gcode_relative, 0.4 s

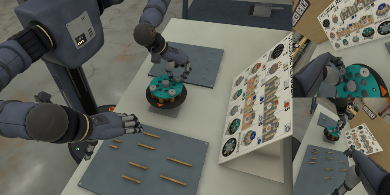R 540 -360 191, 0 0 -100, 34 94 0, 96, tips 15 -26 115, 21 119 115, 4 121 117, -12 121 113, -28 117 92. L 553 13 116, 1 0 -100, -78 -62 0, 20, tips 14 -29 125, 24 -64 126, 6 -64 125, -10 -41 66, -21 -39 60. Base. Camera 830 -571 707, -41 55 -73, 85 51 -9

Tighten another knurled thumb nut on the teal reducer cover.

T1 G91 G1 X-0.5 Y-0.1 Z0.3
T2 G91 G1 X-0.1 Y-0.3 Z-0.5 A-0.2 B0.0 C-14.0 S2.6
T2 M100 (thumb) 0.8 -5.6 -1.7
T2 M100 (index) -0.5 2.4 -1.0
T2 M100 (middle) 0.0 1.4 -0.6
T2 M100 (ring) 0.0 0.0 -1.0
T2 M100 (little) -0.1 -0.5 -1.1
